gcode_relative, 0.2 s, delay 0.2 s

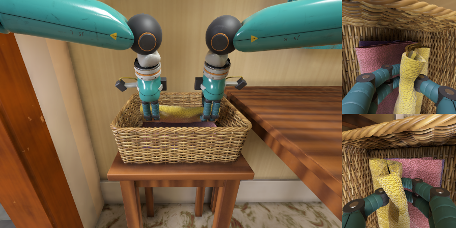R 640 -108 756, 40 -1 -92, -92 -2 -40, 5, tips 0 -13 144, 12 9 145, -12 9 145. L 628 54 756, 40 0 -92, 92 1 40, 3, tips 0 21 144, 12 0 145, -12 1 146. Base. Head 0 24. Camera 190 0 956, 91 0 -41, 0 -100 0

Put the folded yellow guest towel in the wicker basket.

T1 G91 G1 X-9.0 Y-0.2 Z-3.4 A0.0 B1.2 C0.0 S0.0
T2 G91 G1 X-8.9 Y0.6 Z-4.2 A0.0 B1.0 C0.0 S0.0
